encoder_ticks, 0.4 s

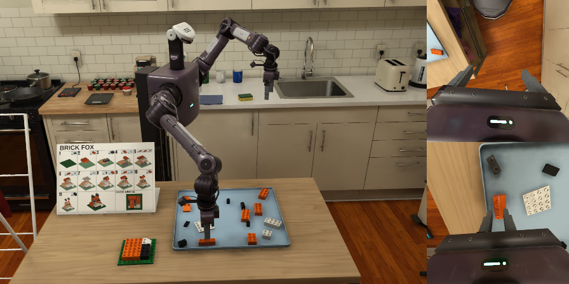R joints -57 115 16 60 -57 32 64, 426 -652 56, 0 -1 -100, -39 92 0, 23. L joints 148 15 -131 88 -74 55 150, 499 118 354, 0 0 -100, 0 100 0, 110. Torso joints 755. Base. Camera 813 -1708 993, -29 85 -44, 95 31 -2
1402,3359,2232,2734,1402,2409,2772,23,3727,2223,562,3053,1203,2672,3756,110,755,0,0,2048

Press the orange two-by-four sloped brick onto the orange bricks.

1395,3360,2234,2732,1407,2410,2776,23,3727,2223,561,3052,1203,2673,3755,110,755,0,0,2048
